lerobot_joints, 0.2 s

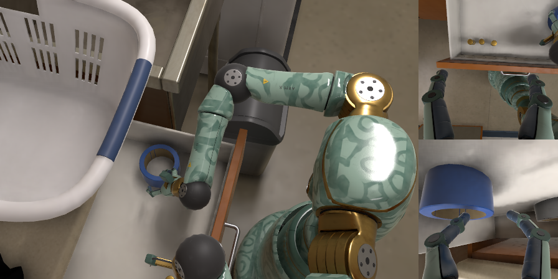R joints 97 3 -107 93 47 -95 31, 467 33 789, 64 -30 -70, 43 90 0, 40, tips 0 -26 96, 0 25 97. L joints 142 75 -93 119 -70 109 -43, 326 271 1026, 21 0 -98, 0 -100 0, 83, tips 0 50 96, 0 -49 97. Torso joints 243. Camera 246 402 1819, 11 -44 -89, -97 -26 1
{"right_j1.pos": 96.7, "right_j2.pos": 2.9, "right_j3.pos": -107.3, "right_j4.pos": 93.1, "right_j5.pos": 46.7, "right_j6.pos": -95.1, "right_j7.pos": 30.9, "right_grip.pos": 48, "right_thumb_x.pos": 0.0, "right_thumb_y.pos": -25.7, "right_thumb_z.pos": 96.4, "right_index_x.pos": 0.0, "right_index_y.pos": 25.3, "right_index_z.pos": 96.9, "left_j1.pos": 141.6, "left_j2.pos": 75.1, "left_j3.pos": -93.1, "left_j4.pos": 118.8, "left_j5.pos": -69.7, "left_j6.pos": 108.9, "left_j7.pos": -43.1, "left_grip.pos": 100, "left_thumb_x.pos": 0.0, "left_thumb_y.pos": 49.6, "left_thumb_z.pos": 96.4, "left_index_x.pos": 0.0, "left_index_y.pos": -49.3, "left_index_z.pos": 96.7, "t1.pos": 243.1}

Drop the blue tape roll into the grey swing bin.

{"right_j1.pos": 94.6, "right_j2.pos": 3.2, "right_j3.pos": -108.9, "right_j4.pos": 88.6, "right_j5.pos": 44.5, "right_j6.pos": -91.0, "right_j7.pos": 29.0, "right_grip.pos": 48, "right_thumb_x.pos": 0.0, "right_thumb_y.pos": -25.5, "right_thumb_z.pos": 96.4, "right_index_x.pos": 0.0, "right_index_y.pos": 25.8, "right_index_z.pos": 96.7, "left_j1.pos": 141.6, "left_j2.pos": 75.1, "left_j3.pos": -93.1, "left_j4.pos": 118.8, "left_j5.pos": -69.7, "left_j6.pos": 108.9, "left_j7.pos": -43.1, "left_grip.pos": 100, "left_thumb_x.pos": 0.0, "left_thumb_y.pos": 49.7, "left_thumb_z.pos": 96.4, "left_index_x.pos": 0.0, "left_index_y.pos": -49.3, "left_index_z.pos": 96.7, "t1.pos": 243.0}
